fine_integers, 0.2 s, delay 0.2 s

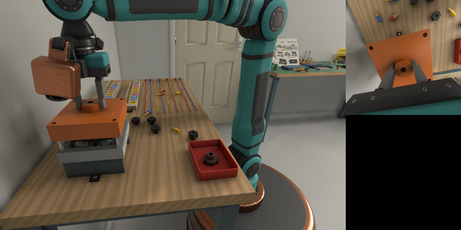R 539 340 166, 0 0 -100, -96 -26 0, 44. Camera 273 731 349, 14 -88 -45, -99 -15 -1
53932,34001,16641,-24969,19057,-44,4378

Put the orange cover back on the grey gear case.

53877,33966,13847,-24978,19061,-28,3373
